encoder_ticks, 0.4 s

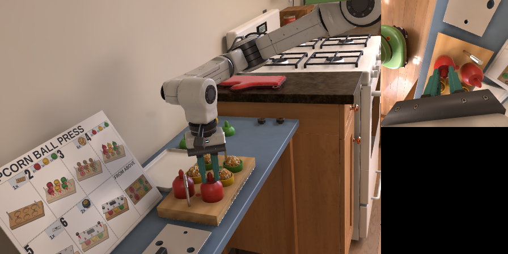R joints 27 69 -94 100 -112 89 -38, 716 203 95, 0 0 -100, 92 38 0, 22. Torso joints 492. Base. Camera 388 1077 598, 36 -86 -36, -93 -33 -14
2353,2831,973,3186,779,3065,1612,22,492,0,0,2048

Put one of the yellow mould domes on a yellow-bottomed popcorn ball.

2355,2838,993,3198,790,3085,1615,28,491,0,0,2048
